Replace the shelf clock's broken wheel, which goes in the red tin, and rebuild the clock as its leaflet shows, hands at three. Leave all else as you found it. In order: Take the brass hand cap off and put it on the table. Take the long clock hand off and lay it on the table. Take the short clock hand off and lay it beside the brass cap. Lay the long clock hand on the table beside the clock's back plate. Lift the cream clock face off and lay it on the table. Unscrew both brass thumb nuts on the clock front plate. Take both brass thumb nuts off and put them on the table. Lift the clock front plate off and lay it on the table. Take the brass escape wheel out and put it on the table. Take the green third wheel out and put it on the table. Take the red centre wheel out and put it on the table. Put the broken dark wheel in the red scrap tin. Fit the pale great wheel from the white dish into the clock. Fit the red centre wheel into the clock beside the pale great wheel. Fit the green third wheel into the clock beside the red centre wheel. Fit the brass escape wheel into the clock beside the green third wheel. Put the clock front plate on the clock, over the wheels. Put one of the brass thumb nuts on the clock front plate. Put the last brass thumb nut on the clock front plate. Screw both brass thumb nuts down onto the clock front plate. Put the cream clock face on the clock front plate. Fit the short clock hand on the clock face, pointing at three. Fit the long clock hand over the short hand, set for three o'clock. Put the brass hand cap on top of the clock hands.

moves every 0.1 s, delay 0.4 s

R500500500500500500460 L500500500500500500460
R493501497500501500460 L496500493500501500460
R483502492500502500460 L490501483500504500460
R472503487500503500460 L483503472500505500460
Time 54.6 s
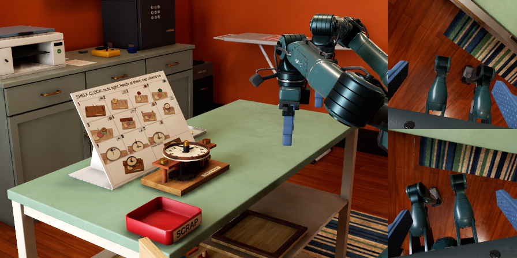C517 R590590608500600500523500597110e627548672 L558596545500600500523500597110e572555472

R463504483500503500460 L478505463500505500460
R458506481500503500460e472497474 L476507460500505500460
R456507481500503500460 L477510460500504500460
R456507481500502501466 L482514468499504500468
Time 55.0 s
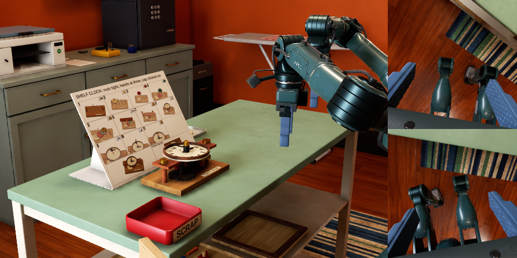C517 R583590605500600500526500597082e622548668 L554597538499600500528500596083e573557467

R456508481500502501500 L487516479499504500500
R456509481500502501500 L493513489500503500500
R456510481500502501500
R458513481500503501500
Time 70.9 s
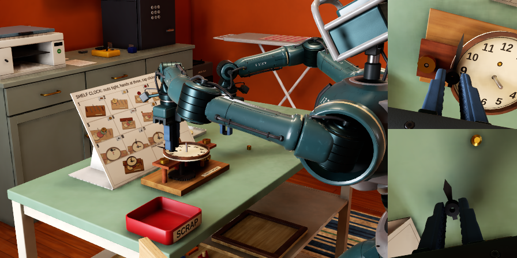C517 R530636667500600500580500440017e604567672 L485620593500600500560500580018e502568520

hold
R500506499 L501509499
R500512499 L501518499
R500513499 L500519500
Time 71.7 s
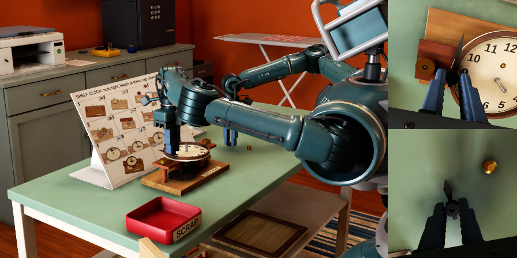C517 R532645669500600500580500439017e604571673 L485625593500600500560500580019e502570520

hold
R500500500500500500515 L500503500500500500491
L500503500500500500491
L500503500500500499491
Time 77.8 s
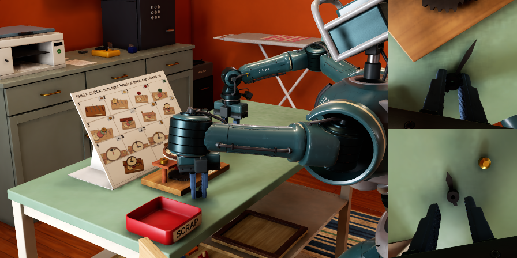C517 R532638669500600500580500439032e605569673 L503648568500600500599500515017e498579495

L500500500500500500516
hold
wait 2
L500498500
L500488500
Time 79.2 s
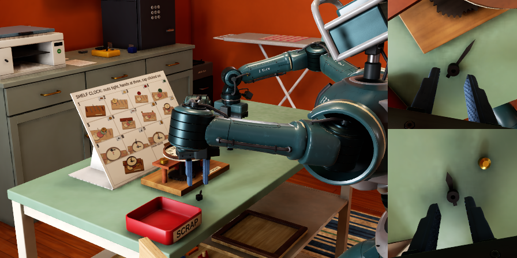C517 R532638669500600500580500439032e605568673 L501634571500600500596500528033e499571497

L480483527500483501500
L481490525500483501500
L484495522500483501500
L488502515500483500500e504500519
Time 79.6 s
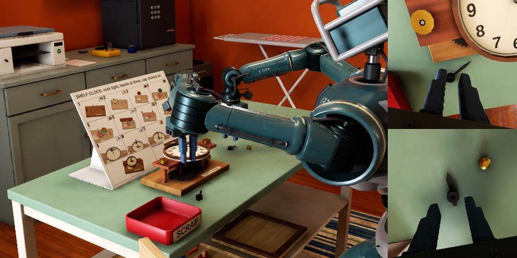C517 R532638669500600500580500439032e605569673 L493621583501600500584499555017e500567508

L492507510500484501500e503500511
L496506505501490501500
hold
hold
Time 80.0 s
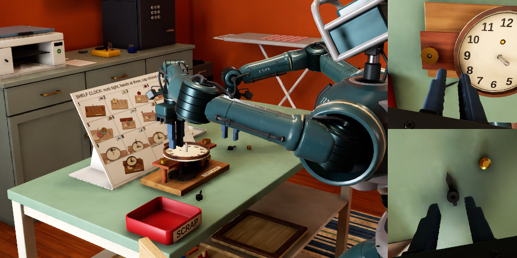C517 R532638669500600500580500439032e605569673 L486619592501600499567500575017e503566519

hold
L500509499
L501518499
L500519499
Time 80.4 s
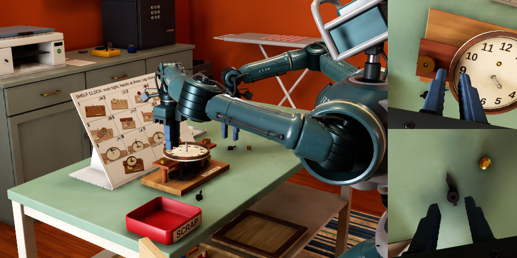C517 R532638669500600500580500439032e605569673 L485620593500600500560500580017e503567520

L500513499
L500507499
hold
hold
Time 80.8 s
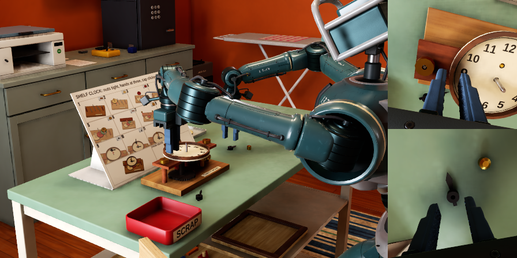C517 R532638669500600500580500439032e605569673 L485626593500600500560500580017e502570520

hold
L500500500500500500483
hold
hold
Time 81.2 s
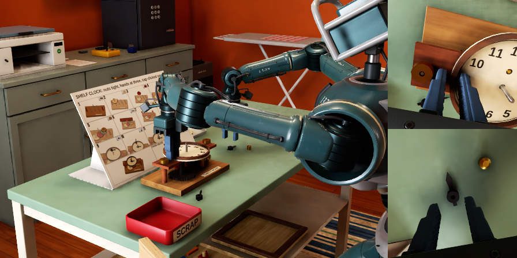C517 R532638669500600500580500439032e605569673 L485628593500600500560500580017e502570520

hold
hold
hold
L501494501
L501483501
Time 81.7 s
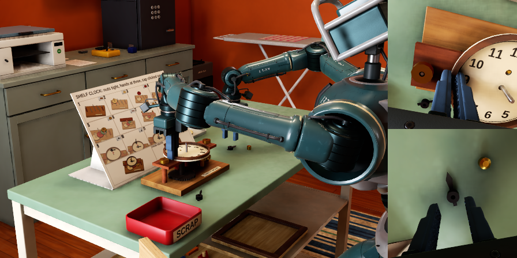C517 R532638669500600500580500439032e605569673 L485628593500600500560500580005e502570520

L500473500
L500468500e505483502
L510472502
L528482507
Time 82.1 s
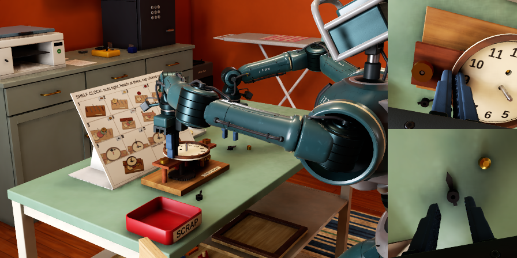C517 R532638669500600500580500439032e605569673 L485624593500600500560500580005e502569520

L540493510
L546502511
L548508512500500499500e504497510
L547512511e505497512
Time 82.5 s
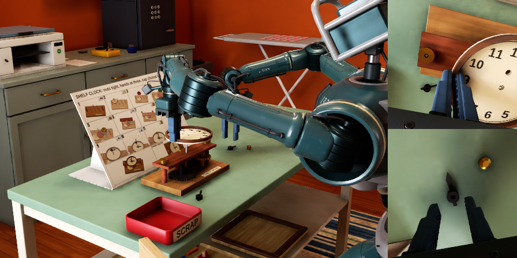C517 R532638669500600500580500439032e605569673 L493613595499600500560500580005e504563521

L546515511e505500514
L545518511e506501516
L543521511e506504518
L541525510
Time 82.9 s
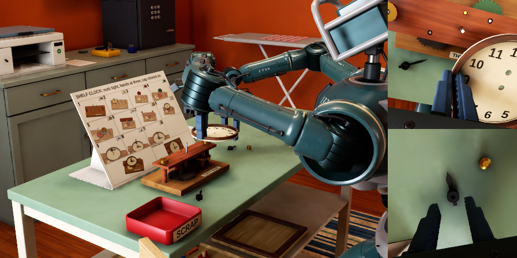C517 R532638669500600500580500439032e605569673 L514617600499600500560501580005e506561525

L536530508
L529535506
L520534505
L509530502
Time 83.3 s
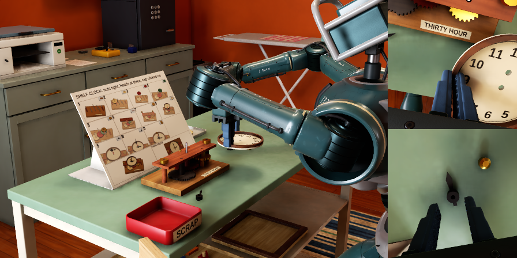C517 R532638669500600500580500439032e605568673 L530625604500600500560500580005e509563533

L502520500e500507503
L500508500
hold
hold
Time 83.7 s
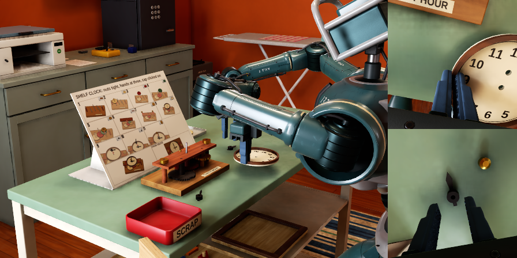C517 R532638669500600500580500439032e605568673 L539640606500600500560500580005e510570539

L500500500
L500503500
L500509500
L500513501
L499511500
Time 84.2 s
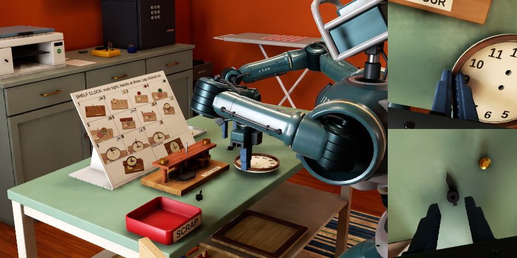C517 R532638669500600500580500439032e605568673 L539642606500600500560500580005e510570539

L500507500
hold
hold
hold
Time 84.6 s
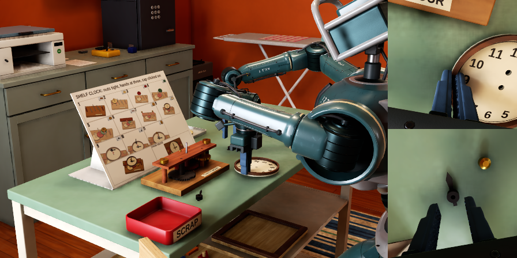C517 R532638669500600500580500439032e605568673 L539647606500600500560500580005e510573540

L500501500500500500513
hold
hold
hold
L500493500500500500522
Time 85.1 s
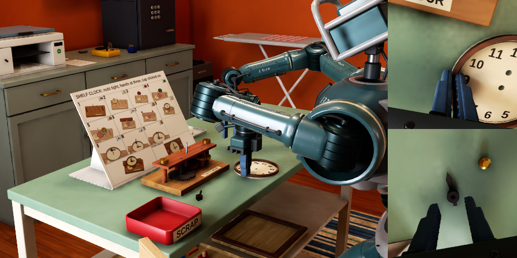C517 R532638669500600500580500439032e605568673 L539647606500600500560500580005e510573540

L500481500500501500500
R498498497500504500506 L494471498500505500500
R495493490500511500500 L484467495500512500500
R490487481500516500500e489488493 L473468491500515500500
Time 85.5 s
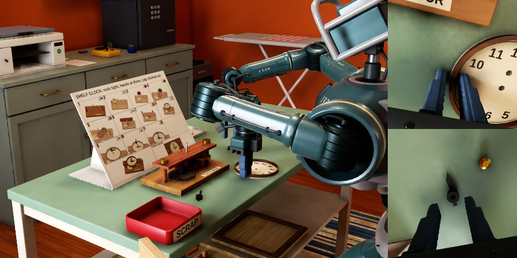C517 R532638669500600500580500439032e605568673 L539647606500600500560500580022e510573540

R484481471500517500500 L464471487500515500500
R480478465500517500500 L458476485499514500500
R479477462500516500500 L455480485499513500500e492495476
R478477460500516500500 L454482485500512500500e493496477
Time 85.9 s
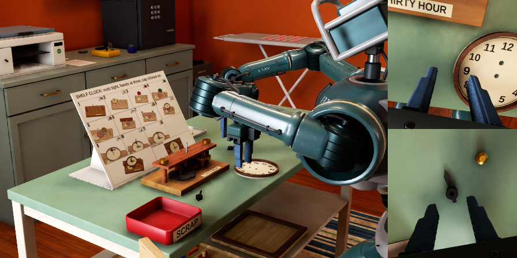C517 R529635664500600500570500429038e602566672 L533633604500600500571500570040e508567534

R478477459500516500500 L454484484500512500500e494498479
R478480460500516500500 L453486484500512500500e495499482
R479484463500517500500 L452489484500513500500
R483491469500517500500 L453492484500514501500
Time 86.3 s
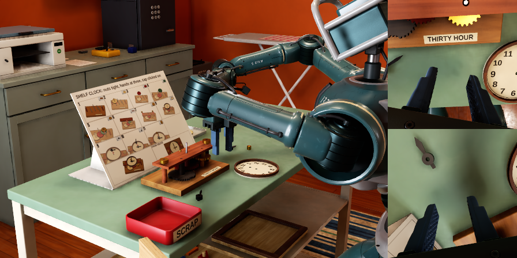C517 R520625648500600500550500413038e592559665 L513623598500600500584500555040e504565523

R488500478500517500500 L454495484499515501500
R494504488499513500500 L461500487499515500500
R498503496 L472506490500516500500
R499501500500501500500 L483508494500513501500
